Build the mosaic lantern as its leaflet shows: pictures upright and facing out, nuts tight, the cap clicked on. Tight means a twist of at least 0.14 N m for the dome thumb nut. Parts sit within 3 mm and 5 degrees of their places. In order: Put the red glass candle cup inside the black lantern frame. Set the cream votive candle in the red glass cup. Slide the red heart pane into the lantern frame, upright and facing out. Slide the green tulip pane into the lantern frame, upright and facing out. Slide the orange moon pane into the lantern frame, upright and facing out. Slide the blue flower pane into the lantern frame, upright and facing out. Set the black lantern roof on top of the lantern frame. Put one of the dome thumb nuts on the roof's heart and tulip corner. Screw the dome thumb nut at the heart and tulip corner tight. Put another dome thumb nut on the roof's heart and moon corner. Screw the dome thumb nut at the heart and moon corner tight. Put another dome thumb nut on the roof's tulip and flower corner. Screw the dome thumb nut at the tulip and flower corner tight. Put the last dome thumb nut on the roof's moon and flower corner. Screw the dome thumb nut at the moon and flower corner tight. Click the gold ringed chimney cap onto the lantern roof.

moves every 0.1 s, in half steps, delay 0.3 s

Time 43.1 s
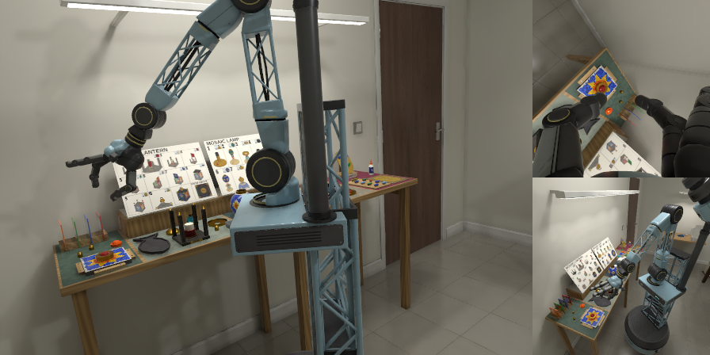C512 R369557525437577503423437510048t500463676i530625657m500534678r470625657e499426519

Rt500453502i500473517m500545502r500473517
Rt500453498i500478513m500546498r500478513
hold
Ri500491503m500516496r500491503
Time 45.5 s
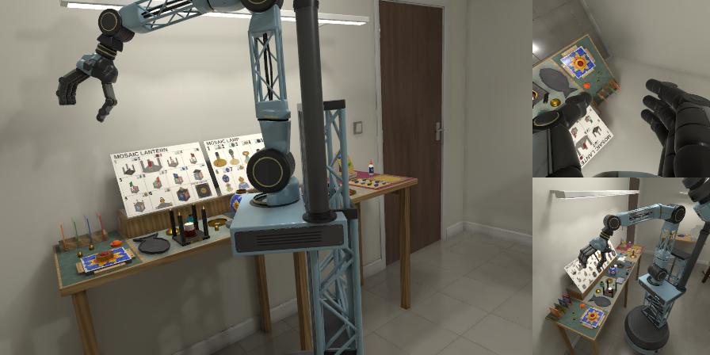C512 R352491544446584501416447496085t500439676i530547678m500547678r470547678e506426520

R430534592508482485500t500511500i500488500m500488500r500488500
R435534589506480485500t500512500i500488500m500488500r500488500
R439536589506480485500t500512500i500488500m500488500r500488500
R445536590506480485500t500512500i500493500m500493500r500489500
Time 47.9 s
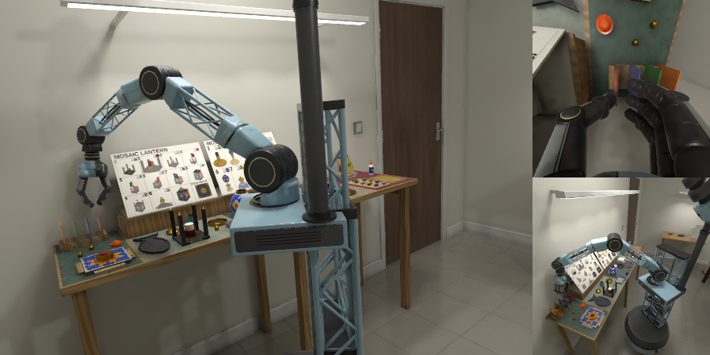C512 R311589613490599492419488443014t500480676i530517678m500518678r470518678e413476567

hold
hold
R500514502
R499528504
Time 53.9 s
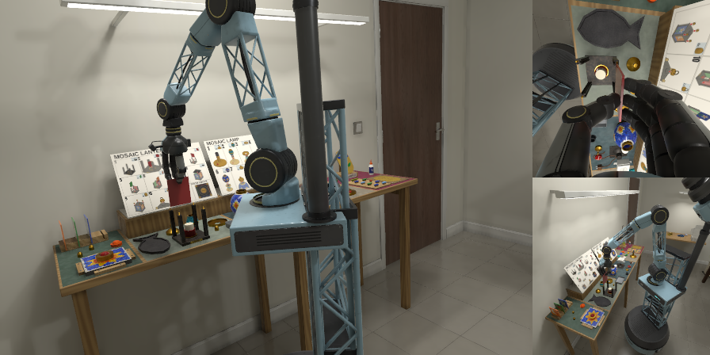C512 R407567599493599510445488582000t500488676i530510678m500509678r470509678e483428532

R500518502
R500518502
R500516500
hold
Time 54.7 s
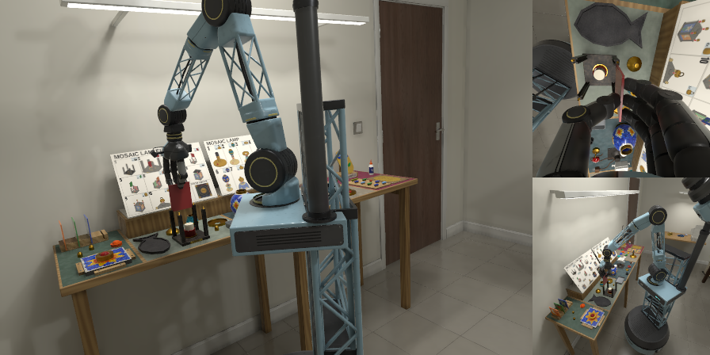C512 R408573599493599511443487581000t500488676i530510678m500509678r470509678e479429533

R500518500
R500534500
R500550500
R500560500
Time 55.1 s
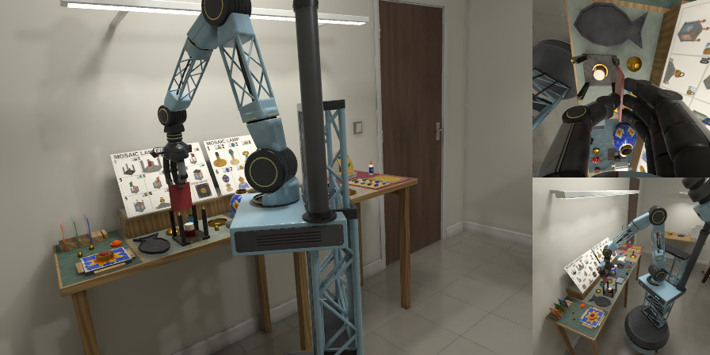C512 R408573599493599511443487581000t500488676i530510678m500509678r470509678e479429534

R500562500
R500562500
R500558500
R500550500
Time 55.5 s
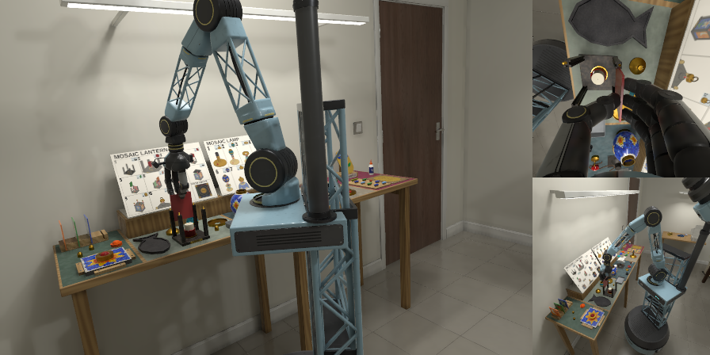C512 R408585599493599511443487581000t500488676i530510678m500509678r470509678e472431537

R500536500
R500522500
R500510500
hold
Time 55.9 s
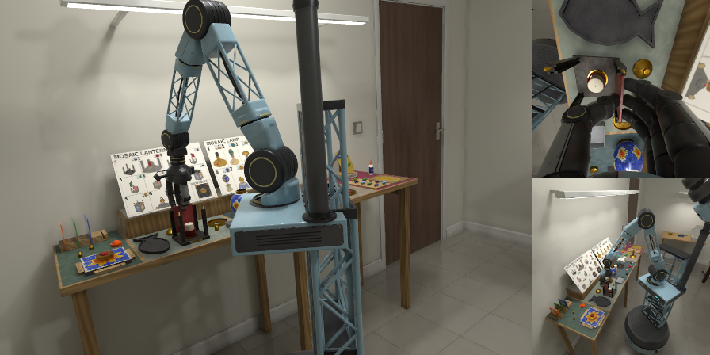C512 R408597599494599511443487581000t500488676i530510678m500509678r470509678e462434542

Rt500522489i500486493r500487495
hold
Rt500517492i500489495m500491496r500490496
Rt500506498i500496499m500497499r500497499
Rt500499500i500501500m500501500r500501500
hold
Rt500499500i500501500m500501500r500501500
Ri500501500m500501500
Rt500498500i500503500m500503500r500503500
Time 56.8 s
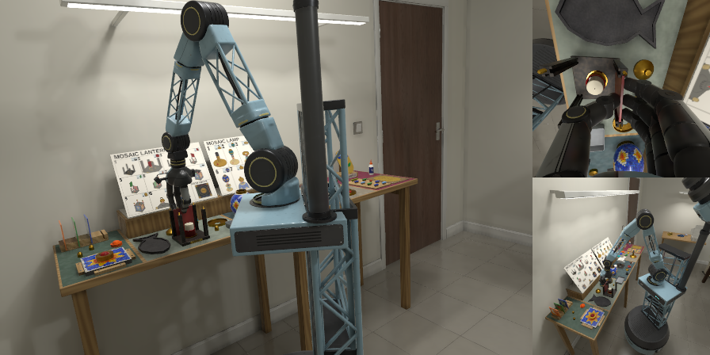C512 R407598599493599511443487581000t500487676i530510678m500510678r470510678e460435543

Rt500494500i500507500m500506500r500507500
Rt500493500i500505500
Rt500495500
Rt500498500
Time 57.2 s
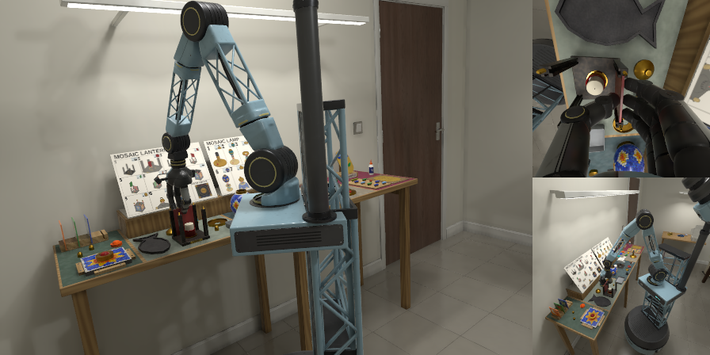C512 R408599599493599511443487581003t500486676i530512678m500512678r470511679e460435543

hold
R500496500
R500480500
R500460500
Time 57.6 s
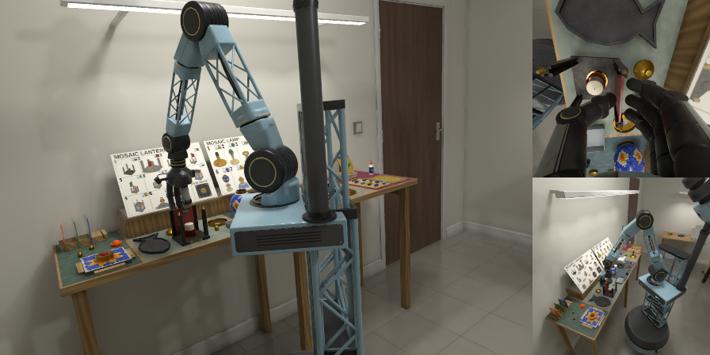C512 R408599599493599511443487581014t500480676i530517678m500517678r470518679e460435543

R498440498500498500500
R488428500500494500500
R456426501500482498500
R421434500499470496500
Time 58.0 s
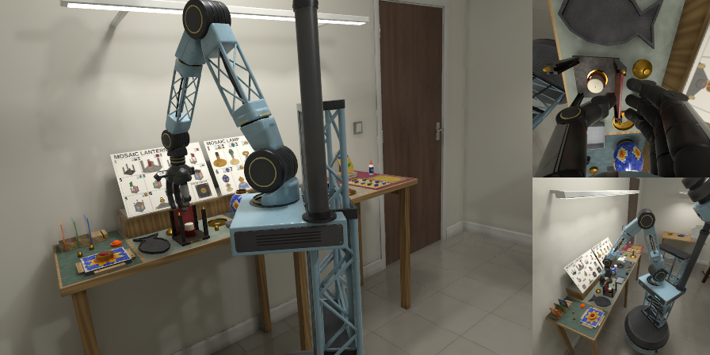C512 R407594599493599511443487581014t500480676i530517678m500517678r470518679e464434541

R393458501499460494500
R381482501497454496500
R377502501497452496500
R379512501498452498500
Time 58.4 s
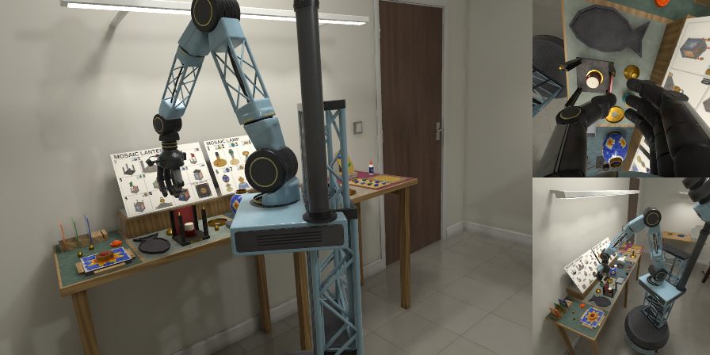C512 R398579599492599510433487573014t500480676i530517678m500517678r470518679e469431537

R377516501498452500500
R377514501498452500500
R379514501498452500500
R379516501498454502500
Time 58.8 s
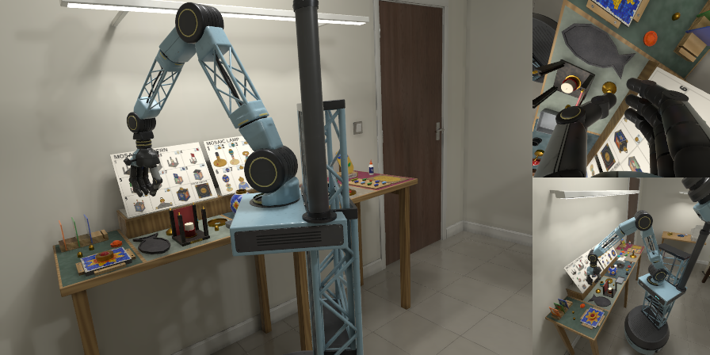C512 R373578599493600506412491546014t500480676i530517678m500517678r470518679e454438544

R379516501498454502500
R377516501498452502500
R377516501499452504500
R379516501499452504500
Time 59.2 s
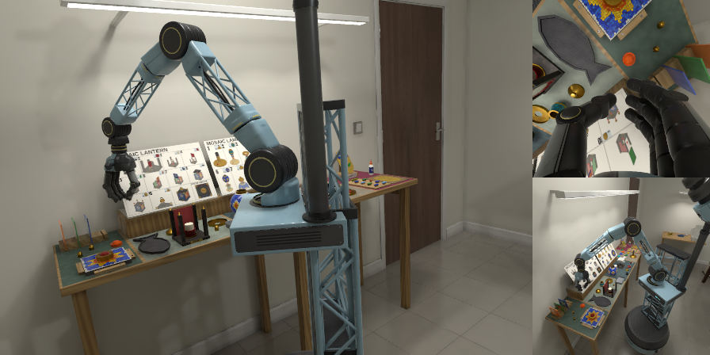C512 R346581599493600501401492512014t500480676i530517678m500517678r470518679e438448553

R379516501499452504500
R381520501499454506500
R389524502499458506500
R405526501501462506500
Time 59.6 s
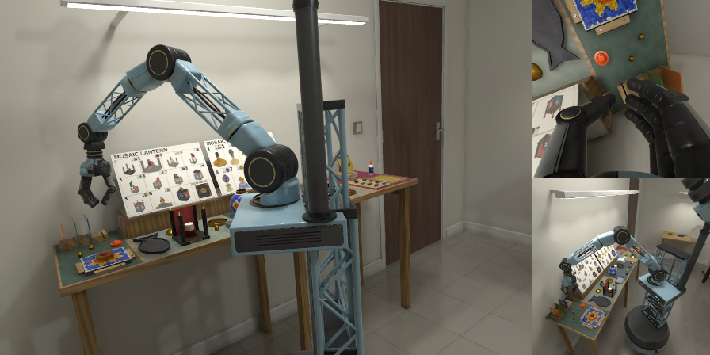C512 R320584600492600497403492477014t500480676i530517678m500517678r470518679e422464562

R437530498501476504500
R469532499501488504500
R490520502
hold
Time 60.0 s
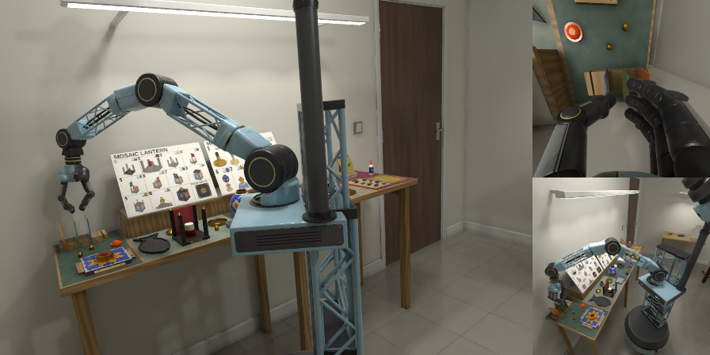C512 R296589600492599493416489447014t500480676i530517678m500517678r470518679e407485568

hold
hold
R500514498
R500528498
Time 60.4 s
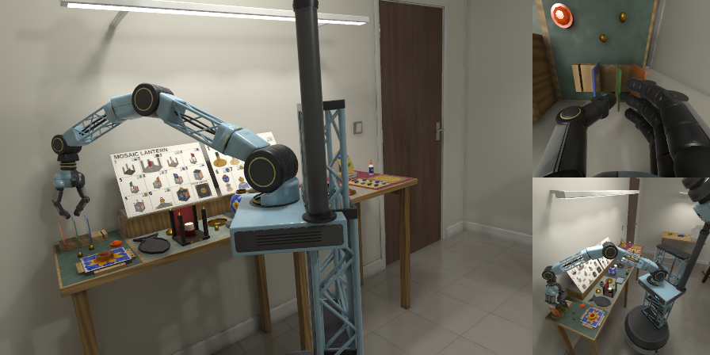C512 R292593600491599493419488443014t500480676i530517678m500517678r470518679e404490569

R500536498500502500500
R500532500
R500518500
R500506500
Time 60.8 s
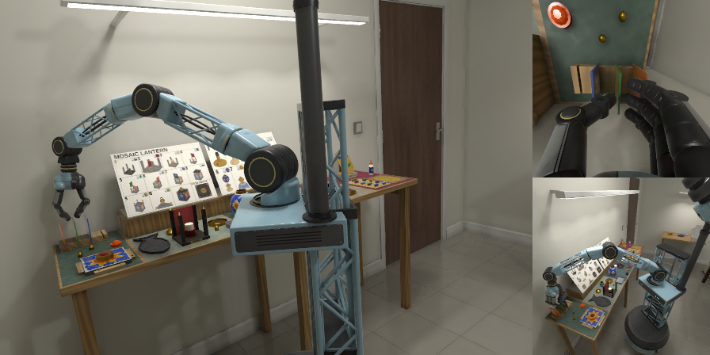C512 R292596600490599493419488443014t500480676i530517678m500517678r470518679e403491569

hold
Rt500504500i500496500m500496500r500495500
Rt500506500i500495500m500494500r500494500
Ri500495500r500494500
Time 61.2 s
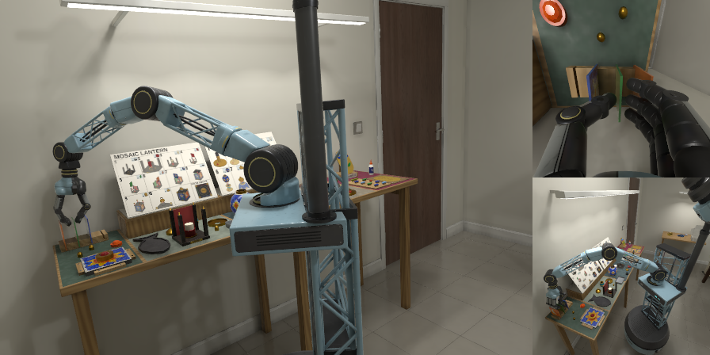C512 R292601600490599493418488444014t500480676i530517678m500517678r470518679e403493569

Rt500506500i500494500m500494500r500493500
Rt500506500i500494500m500494500r500493500
Rt500506500
Rt500509496i500496498m500496498r500495497
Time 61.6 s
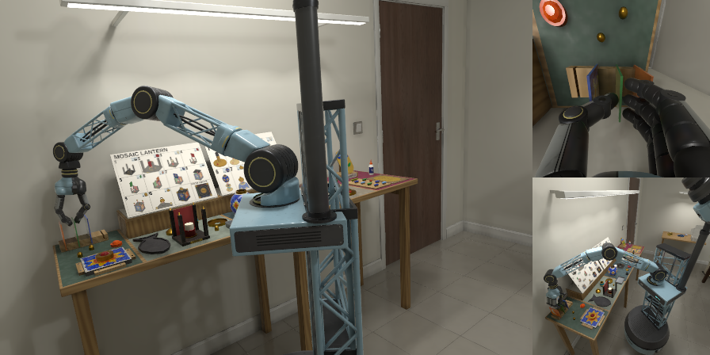C512 R292600600490599493418488444006t500484676i530513678m500513679r470513679e403493569

Rt500517491i500493496m500492496r500491495
Rt500524486i500489494m500488493r500488493
hold
Rt500523488i500487494m500487494r500486494
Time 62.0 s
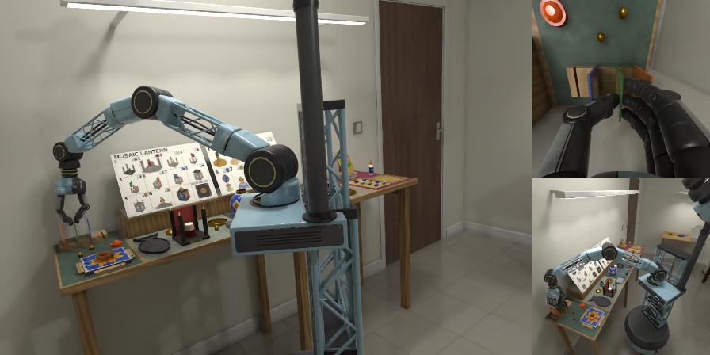C512 R292600600490599493418488443000t500486677i530510679m500510679r470510680e403493569

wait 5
R500498498
hold
R500498500
hold
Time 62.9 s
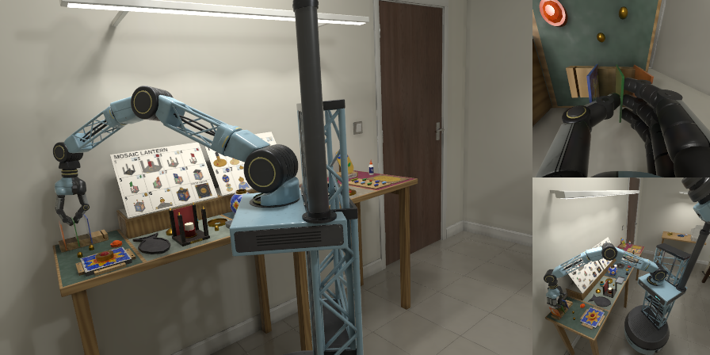C512 R292601600490599493418488444000t500488676i530510678m500509678r470509678e403493569

R502496500
R502482500
R500468500
R500456500
R502448500
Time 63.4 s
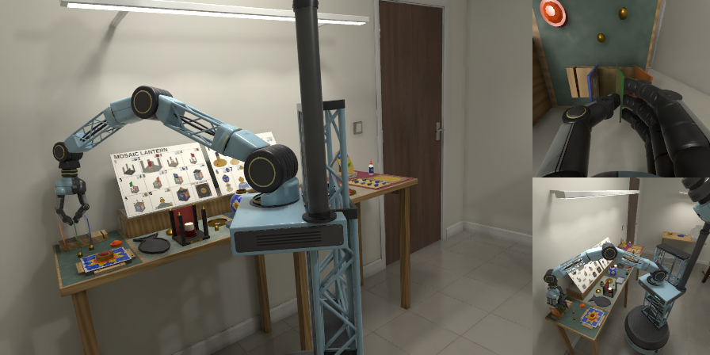C512 R292600599490599493418488443000t500488676i530510678m500509678r470509678e403492569

R504432499
R508418499
R520404497
R536396494
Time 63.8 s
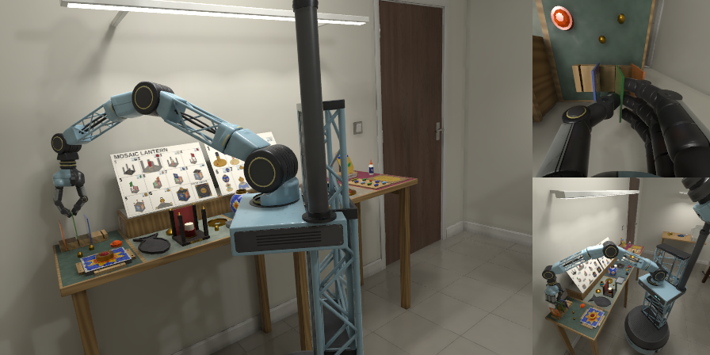C512 R292590599490599493418488444000t500488676i530510678m500509678r470509678e404489568

R557398491
R577412488
R593438487
R605462485
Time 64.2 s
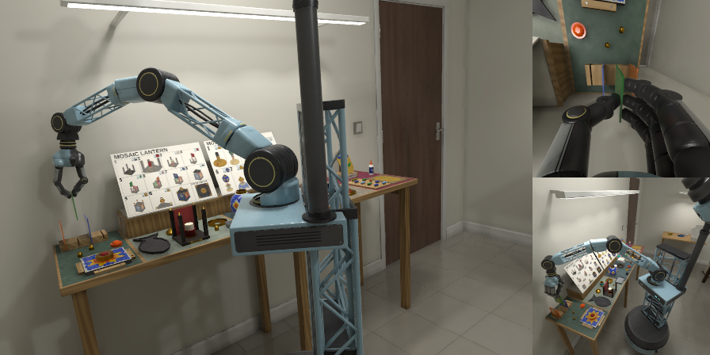C512 R298569599490599493418487444000t500488676i530510678m500509678r470509678e411479566

R613480482
R619490481498500498500
R620494481
R619496483
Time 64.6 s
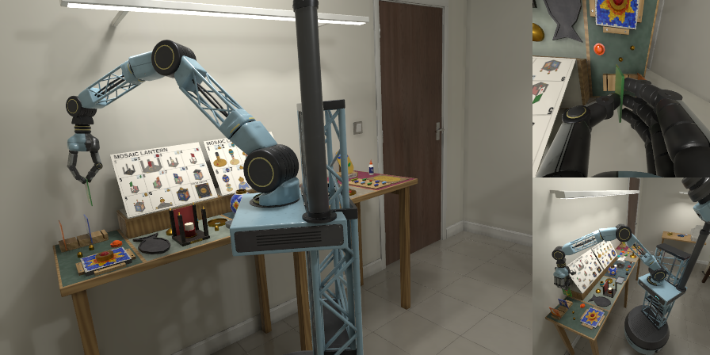C512 R318557596489599493418487444000t500488676i530510678m500509678r470509678e428459562

R619496483
R619496481
R620496481
R619496481
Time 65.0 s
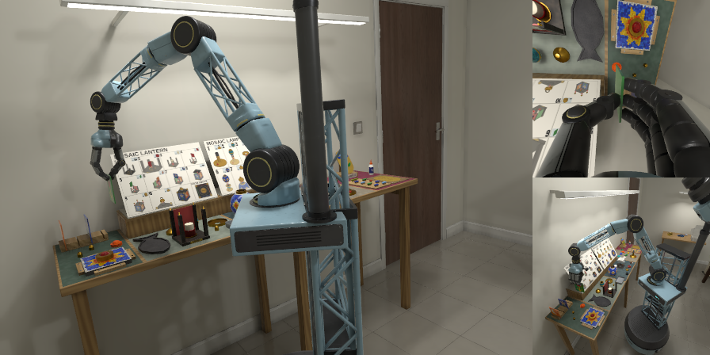C512 R344556591489599493418487444000t500488676i530510678m500509678r470509678e448444556

R619496483
R619498483
R619504481
R615510482
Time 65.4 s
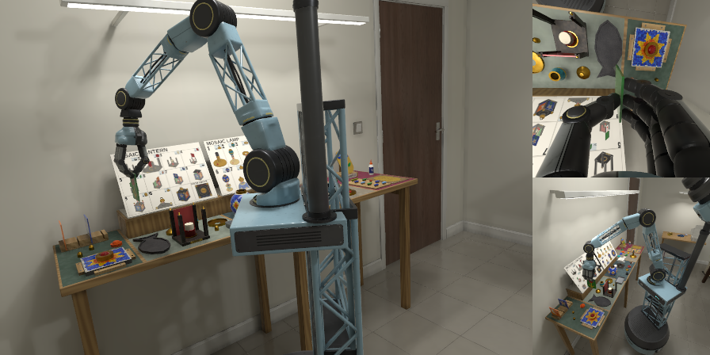C512 R370555587489599493418487444000t500488676i530510678m500509678r470509678e467434547

R601526486
R583540489
R550546494
R520540497
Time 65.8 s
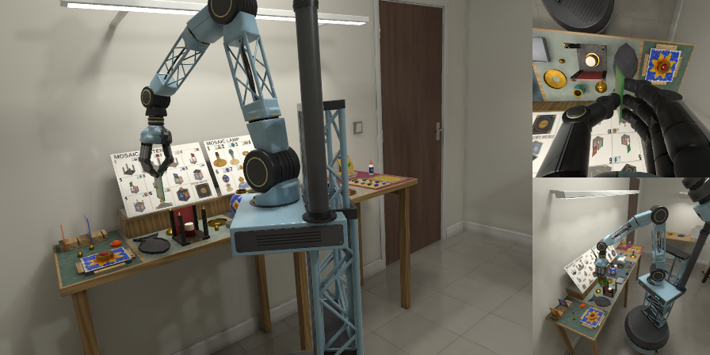C512 R395557583489599493418487444000t500488676i530510678m500509678r470509678e484428535

R504526499
hold
hold
hold
